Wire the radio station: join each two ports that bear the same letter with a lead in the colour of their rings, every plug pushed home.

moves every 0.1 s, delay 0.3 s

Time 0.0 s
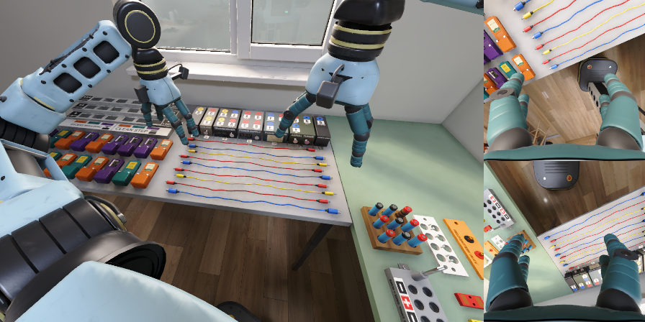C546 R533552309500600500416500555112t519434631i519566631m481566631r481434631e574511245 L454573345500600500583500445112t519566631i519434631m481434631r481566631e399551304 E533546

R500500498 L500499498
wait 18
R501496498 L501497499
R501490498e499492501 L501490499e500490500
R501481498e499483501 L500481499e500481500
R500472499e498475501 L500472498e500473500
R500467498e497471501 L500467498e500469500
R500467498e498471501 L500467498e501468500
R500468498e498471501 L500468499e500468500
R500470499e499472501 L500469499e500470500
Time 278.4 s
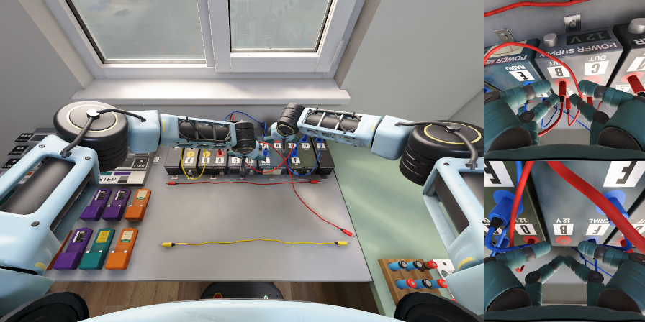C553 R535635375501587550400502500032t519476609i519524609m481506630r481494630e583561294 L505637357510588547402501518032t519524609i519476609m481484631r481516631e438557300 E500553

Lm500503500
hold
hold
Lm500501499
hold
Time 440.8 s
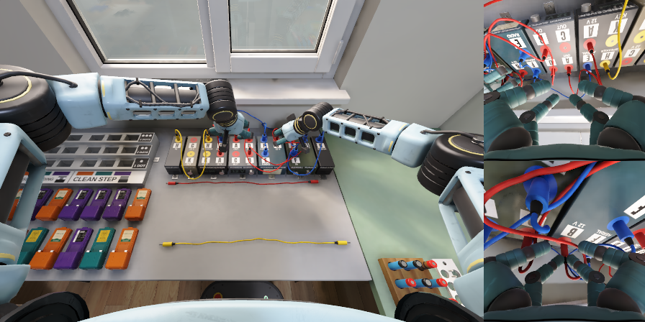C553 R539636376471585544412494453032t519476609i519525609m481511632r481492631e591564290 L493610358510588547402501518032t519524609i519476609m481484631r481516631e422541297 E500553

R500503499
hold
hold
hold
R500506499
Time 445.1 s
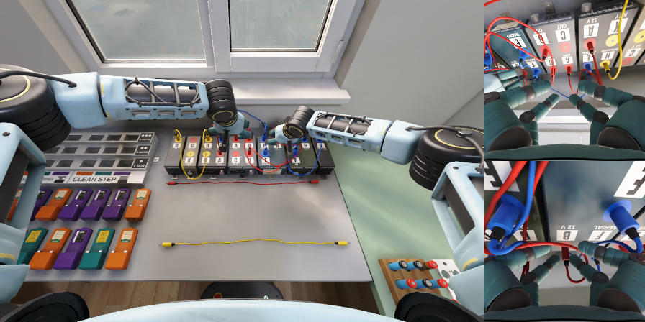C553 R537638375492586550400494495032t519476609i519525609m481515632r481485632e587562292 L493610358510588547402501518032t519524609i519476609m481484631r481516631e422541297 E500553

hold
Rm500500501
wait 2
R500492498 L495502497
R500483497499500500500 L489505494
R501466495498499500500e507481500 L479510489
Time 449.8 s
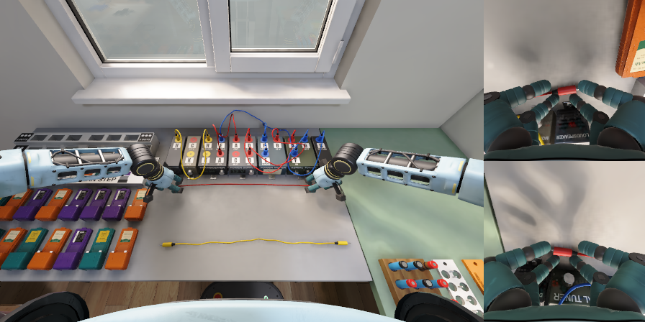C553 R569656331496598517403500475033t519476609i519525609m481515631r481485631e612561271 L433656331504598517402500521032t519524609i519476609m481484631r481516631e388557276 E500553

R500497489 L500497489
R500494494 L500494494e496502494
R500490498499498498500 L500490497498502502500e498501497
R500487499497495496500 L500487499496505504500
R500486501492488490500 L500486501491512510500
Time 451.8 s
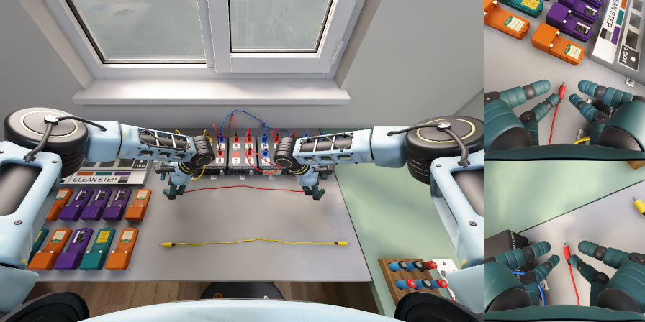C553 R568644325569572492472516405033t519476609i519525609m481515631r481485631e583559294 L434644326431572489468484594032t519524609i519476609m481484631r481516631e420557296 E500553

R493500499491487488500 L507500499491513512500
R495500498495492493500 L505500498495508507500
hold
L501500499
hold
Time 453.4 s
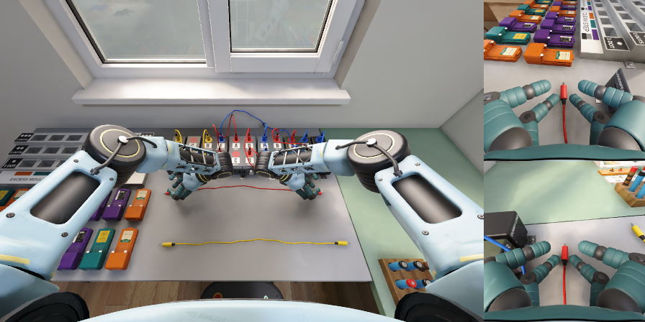C553 R566649327586550489487499401033t519476609i519525609m481515631r481485631e564570296 L436649327414550491490500599032t519524609i519476609m481484631r481516631e439568298 E500553

R500502499
hold
Rr500500499
Lm500501500r500499500
hold
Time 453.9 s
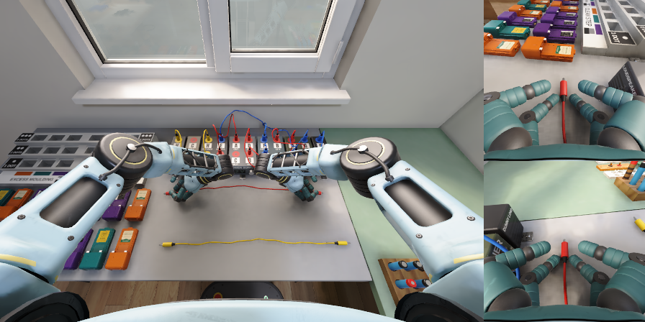C553 R566652327586550488486500401033t519476609i519525609m481515631r481485631e562573296 L436652327414550490489500599032t519524609i519476609m481484631r481516631e441572297 E500553

Rr500500499 Lm500514498r500486498
Lm500515498
Rr500500501 Lm500512498
Rr500500501 Lm498504500r498496500
Lm498504499r498496499
Rm500501500 Lm497503499r497497499
hold
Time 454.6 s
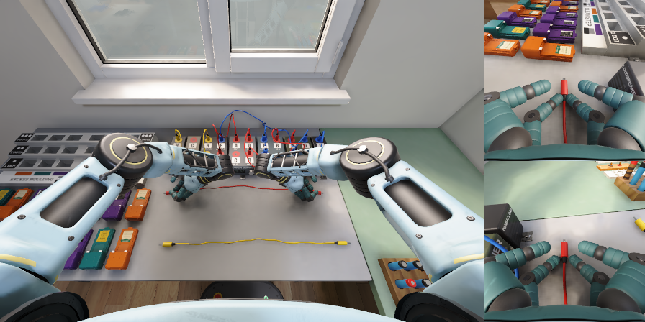C553 R566652327586550488486500401033t519476609i519525609m481515631r481485631e562573296 L436652327414550490489500599032t519524609i519476609m481491632r481510632e441572297 E500553

Rr500499501
hold
Rm500501501
Rm500500501r500498501
hold
Rm500499500r500497500
Rm500499499
Rm500492499r500507499
Rm500486497r500513498
hold
Rm500490497
Rm500492498r499507498
Rr499507498
Rr499507498
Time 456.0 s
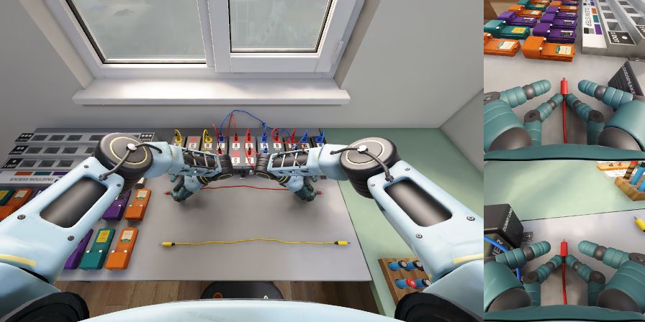C553 R566652327586550488486500401033t519476609i519525609m481509631r481489631e562573296 L436652327414550490489500599032t519524609i519476609m481490632r481510632e441572297 E500553

Rr499507498
Rr499507498
Rr499507498
Rr499506498
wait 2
R501498499e497497502 L499498499
R501495499 L499495499
R499490499 L501490499
R497485499 L503485499r500495499
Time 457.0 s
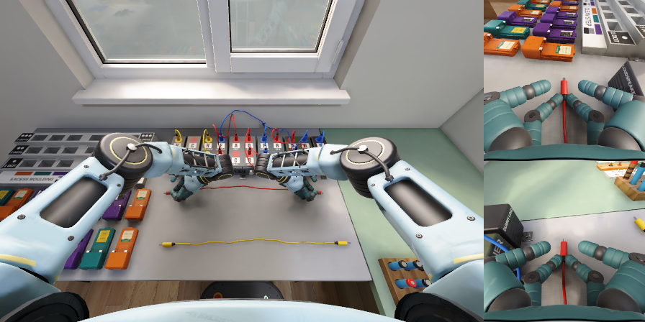C553 R566652327586550488486500401033t519476609i519525609m481508632r481489632e562573296 L436652327414550490489500599032t519524609i519476609m481490632r481510632e441572297 E500553

R496482499 L504482498m500506498r500492498
R495482499 L505482499m500508498r500491498
R495486499 L504485499m500509498r500490498
R496490500 L504490499
R497494499
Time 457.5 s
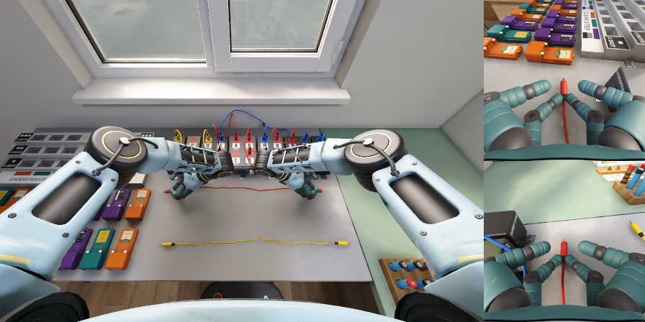C553 R565647327586550488486500401033t519476609i519525609m481508632r481489632e563570297 L437647327414550490489500599032t519524609i519476609m481490632r481509632e440568298 E500553

L501497499
R499498499 L501498499
hold
hold
hold
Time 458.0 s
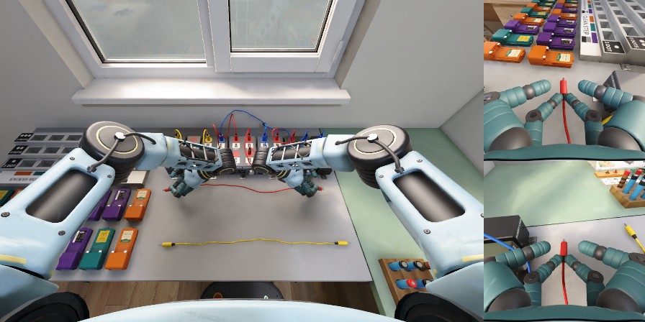C553 R564644327586550488486500401033t519476609i519525609m481508632r481489632e563567297 L438644327414550490489500599032t519524609i519476609m481490633r481508634e439566298 E500553

R499493499 L500495501e503496501
R498484498501500500500 L500489504501499499500e502492502
R494466498503502501500 L501479509504497497500
R490451497506505504500 L502469514507494493500
R485439498512510509500e523456502 L502462518512490488500
R481433499517515515500 L501458522516486483500
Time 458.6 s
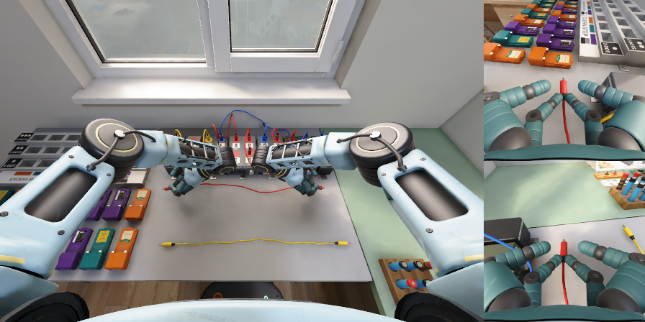C553 R563642327586550488486500401033t519476609i519525609m481508632r481489632e563566297 L439642328414550490488500599032t519524609i519476609m481490633r481508634e440565298 E500553

R477433501522519518500e522442496 L501458523519483480500
R473436502524521520500e517442493 L501460524520482479500
R467441505525522521500e513450491 L502462525521482478500
R461447508525523522500e510462491 L502464526521482478500
R456454513525523523500 L502465527521482478500
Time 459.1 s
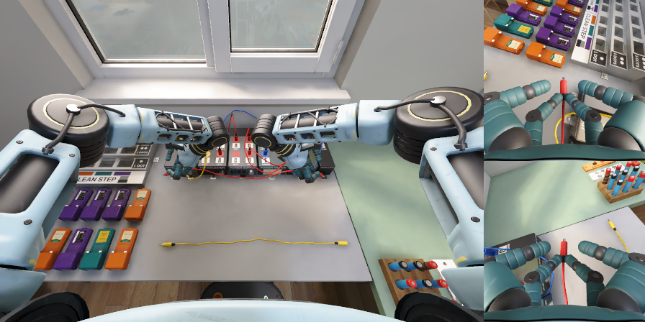C553 R556618327574566487469516406033t519476609i519525609m481508632r481489632e573550298 L440628336428568488471486595032t519524609i519476609m481490633r481508634e431553299 E500553

R452461517525522522500 L503467528521482478500
R448470520526522522500 L504470530521482478500
R444478523526522522500 L504472532522482478500e479488490
R441487525526522523500 L505475534522482478500
R439496527526522523500 L505478535521482478500
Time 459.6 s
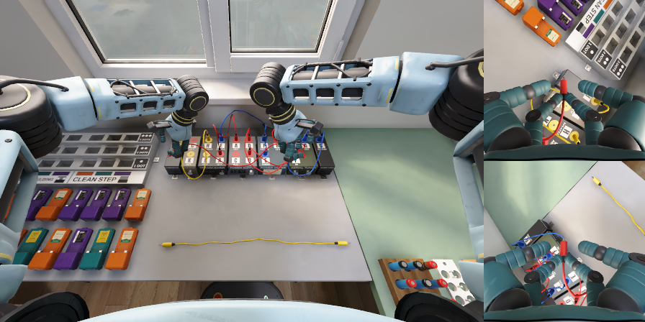C553 R539600332548588496437531429033t519476609i519525609m481508632r481489632e576534295 L441615347454589496443474578032t519524609i519476609m481490633r481508634e418544296 E500553

R439508528526522523500 L507486538521482478500
R440518529527522523500 L507496539521482478500
R444530528527521523500 L507512537522482478500
R448540527527521522500 L507527532522482478500
R456553523524519521500 L506540524522482479500e485525494
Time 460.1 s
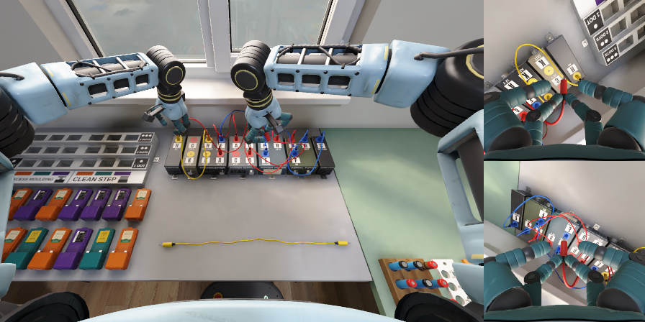C553 R515597343523596519411528464033t519476609i519525609m481508632r481489632e571533296 L444607362481597515418476552032t519524609i519476609m481490633r481508634e411541292 E500553

R463561520521516518500 L505548517521483479500
R475565514515511513500 L505549510517487483500
R484561509510506508500e480535502 L504546505513491487500e494520495
R492547505e485526500 L503535501508495492500e498518498
R497533501 L503524499
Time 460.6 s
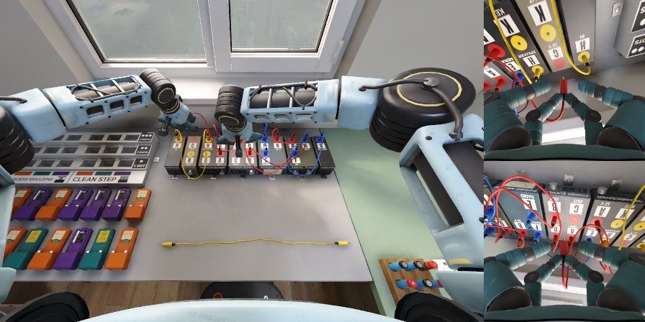C553 R497615354507589545400509497033t519476609i519525609m481508632r481489632e562543299 L447619375502591541403491524032t519524609i519476609m481490633r481508634e405548290 E500553

R500519500 L502514498
R501510499 L501507498
R501505499 L501504498
hold
R501501499
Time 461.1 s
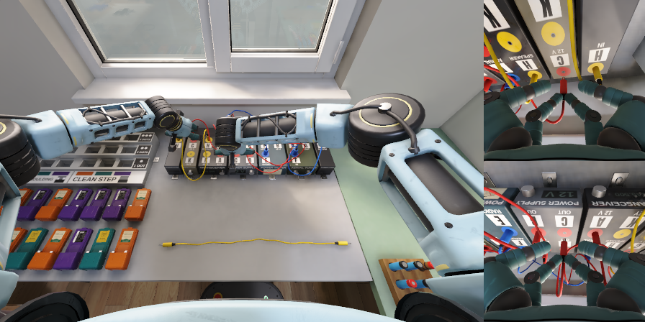C553 R493631357504586550400504501033t519476609i519525609m481508632r481489632e556553299 L448630376508587549402499518032t519524609i519476609m481490633r481508634e404555289 E500553

hold
hold
hold
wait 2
L502499499
R502500498
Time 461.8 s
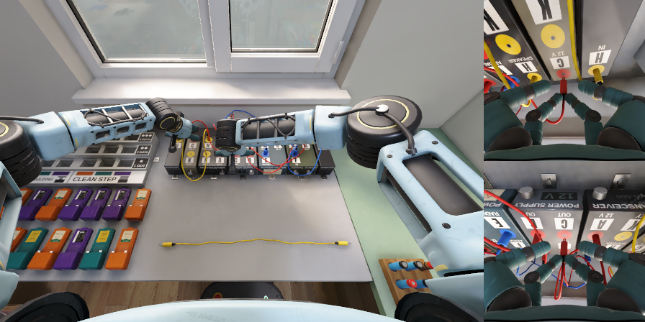C553 R493632357504586551400504501033t519476609i519525609m481508632r481489632e556554299 L448631376508587549402499518032t519524609i519476609m481490633r481508634e404556289 E500553

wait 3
R501499499
hold
L501499498
R501501499501500502500 L501501498501499501500
R501504499502500503500 L500503497502500501500
R502507499 L500505498
R501507499502500502500 L500506498501500501500
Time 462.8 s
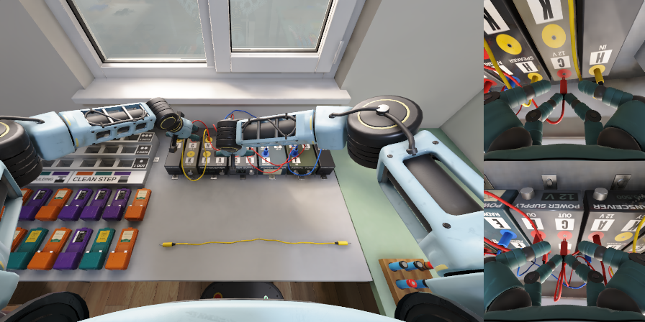C553 R494632356504586551400504501033t519476609i519525609m481508632r481489632e556554299 L448631376508587549402499518032t519524609i519476609m481490633r481508634e404556289 E500553

R501506498 L500505497
R501504497 L501504496
R500502498 L500502498
R499502500 L499501500
R500502502 L500501502
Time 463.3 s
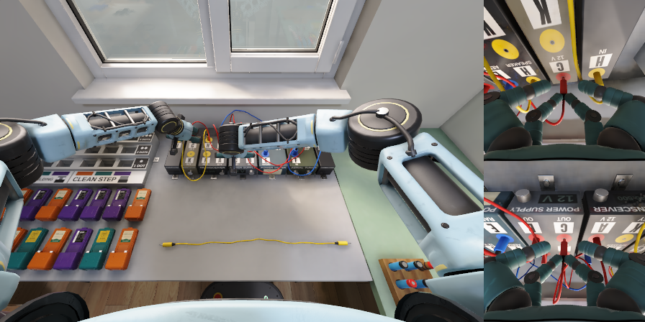C553 R494634357501585553400501501033t519476609i519525609m481508632r481489632e557555299 L448634375507586550402497518032t519524609i519476609m481490633r481508634e404556289 E500553

R502501502 L502501503
R503501501 L503501501
R504501499 L503501498
R502501498
L500500498
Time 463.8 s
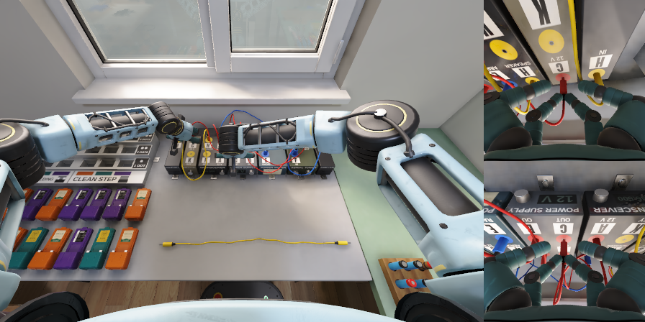C553 R494635357501585553400501501033t519476609i519525609m481508632r481489632e556556299 L448634376507586550402497518032t519524609i519476609m481490633r481508634e404557290 E500553

R500501499
hold
L500500499
hold
hold
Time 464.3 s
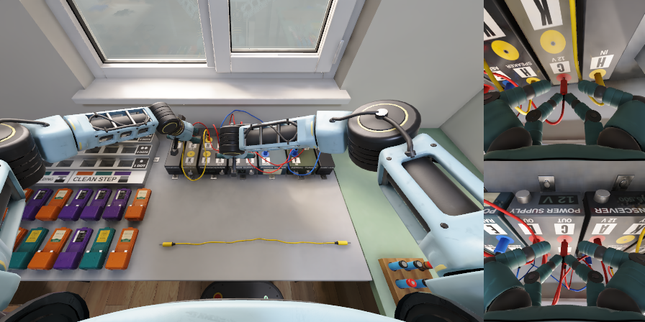C553 R494635357501585553400501501033t519476609i519525609m481508632r481489632e557556299 L448634376507586551402497518032t519524609i519476609m481490633r481508634e404557290 E500553

R501503499 L501502499
R501504499500500499500 L501503498
R501505498 L501504497
R500504497
R499504498 L499504499
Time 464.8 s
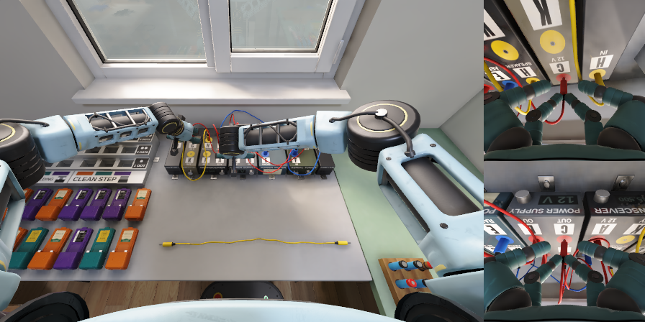C553 R494635357501585553400501501033t519476609i519525609m481508632r481489632e557556299 L448634376507586551402497518032t519524609i519476609m481490633r481508634e404557290 E500553

R499504501 L499503501500500500500
R500503503 L500502502
R502503503 L502502503
R503503501 L503502501
R504503499 L503502499
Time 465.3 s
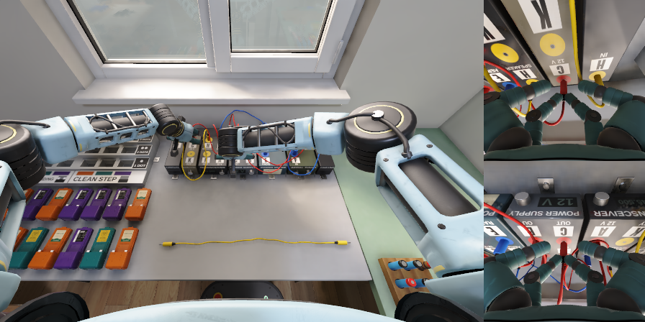C553 R493636357502584554400502501033t519476609i519525609m481507631r481489632e556557300 L448635376507586551402497518032t519524609i519476609m481490633r481508634e404558290 E500553

L501502498
R501503498 L499502498
R500503499
hold
hold
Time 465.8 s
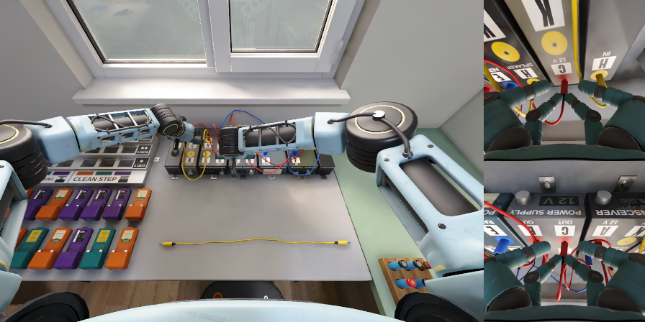C553 R494636357502584554400502501033t519476609i519525609m481507631r481489632e556557300 L449635376507586551402497518032t519524609i519476609m481490633r481508634e405558290 E500553

hold
R500506500 L499505499499500499500
R499510500499500499500 L498509500499500497500
R499515499 L498514499
R499519498 L498518499
R500518499 L498519499
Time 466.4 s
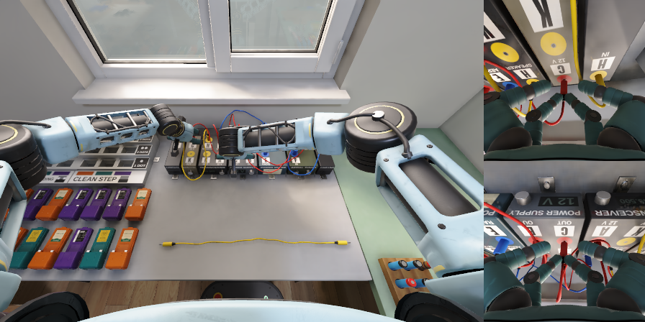C553 R494636357502584554400502501033t519476609i519525609m481507631r481489632e556557300 L448635376507586551402497518032t519524609i519476609m481490633r481508634e404558290 E500553

R500519500 L499518500
R501519502 L500517501
R500509507m500496499r500505499 L500517502497500500500
Rm499498500
R501503506r499504499 L499515501
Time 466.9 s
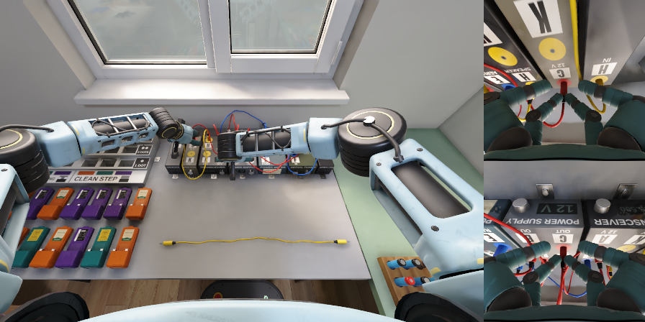C553 R493641357503584554400503501033t519476609i519525609m481505630r481489632e554560301 L448637378510584553402500518032t519524609i519476609m481491633r481508633e404560291 E500553

R501496506m499499500r499504499e500493501 L499508500
R501489505 L499501500
R500488505 L499500500
hold
L500501499
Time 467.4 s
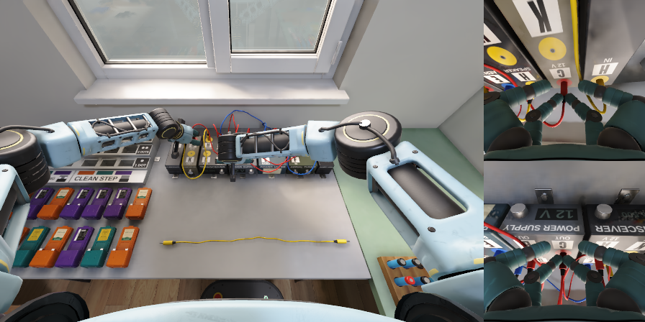C553 R493641358503584553400503501033t519476609i519525609m481504630r481489632e553561301 L448637378510584553402501518032t519524609i519476609m481491633r481508633e404560291 E500553

R501496502
hold
hold
hold
Lm500495500r500510500
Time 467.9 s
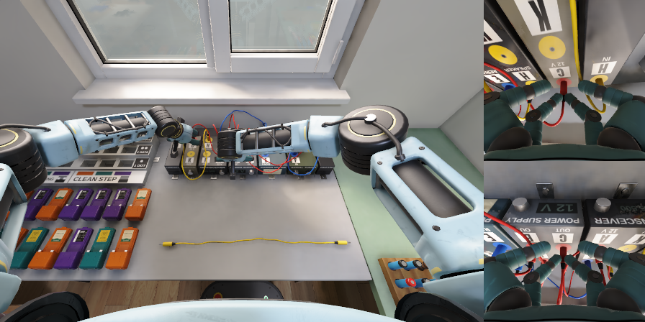C553 R493639357503585552400503501033t519476609i519525609m481508632r481487633e554558300 L448637376510585551402501518032t519524609i519476609m481490633r481508633e404559289 E500553

Lm500492500r500513499
Lm500490500r500511499
Lm500491500r500508500
Lm500498500r500499500
Lm500503499r500497500
Lr500497499
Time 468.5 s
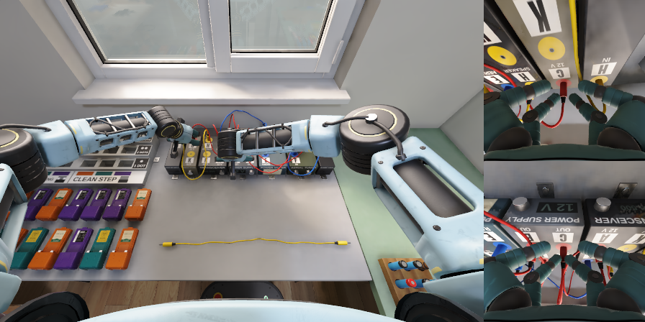C553 R493639356503585552400503501033t519476609i519525609m481508632r481487633e554558299 L448637376510586550402501518032t519524609i519476609m481484633r481517633e404559289 E500553

Lm500504498r500498499
hold
hold
hold
hold
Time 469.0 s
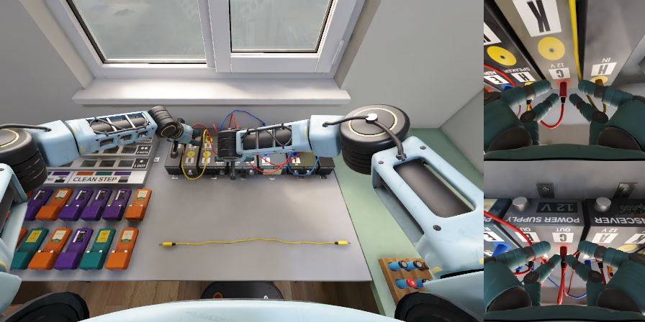C553 R493639356503585552400503501033t519476609i519525609m481508632r481487633e554558299 L448637376510586550402500518032t519524609i519476609m481485632r481515632e404559289 E500553

L500500500
hold
hold
L501500499
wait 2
Rm500510500r500497500
Rm500513499r500496500
Rr500495500
Rm500507500
Rm500499500r500500499 Lm500499500
Rm500496500r500502499
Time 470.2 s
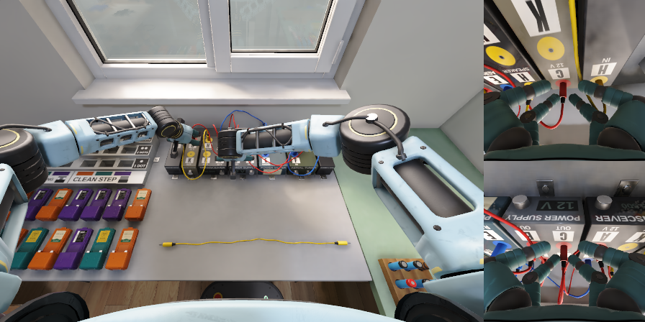C553 R493639357503585553400503501033t519476609i519525609m481516631r481485633e554558299 L448638376510586550402500518032t519524609i519476609m481485631r481515632e404559289 E500553

hold
Rr500501499
hold
hold
R502499499500492500500
